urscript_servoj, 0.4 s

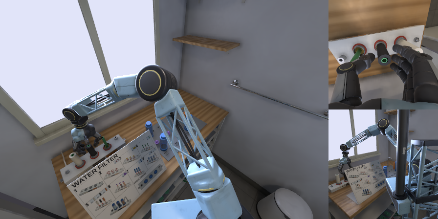R joints -23 48 45 86 -31 55 -44, 521 617 962, -5 13 -99, -46 88 14, 46, tips 0 -35 176, 30 33 178, 0 34 179, -30 33 178. Torso joints 476. Base. Camera 25 195 1637, 76 -8 -64, -10 -99 0
servoj([-0.3946, 0.8373, 0.7858, 1.5037, -0.5419, 0.9618, -0.7741])
rq_move(178)
set_thumb([0.000, -0.035, 0.176])
set_index([0.030, 0.033, 0.178])
set_middle([0.000, 0.034, 0.179])
set_ring([-0.030, 0.033, 0.178])
set_torso([0.476])
set_base([0.000, 0.000, 0.0000])

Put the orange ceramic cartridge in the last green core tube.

servoj([-0.3469, 0.7822, 0.8138, 1.5223, -0.5087, 0.9978, -0.8053])
set_base([0.000, 0.000, -0.0004])
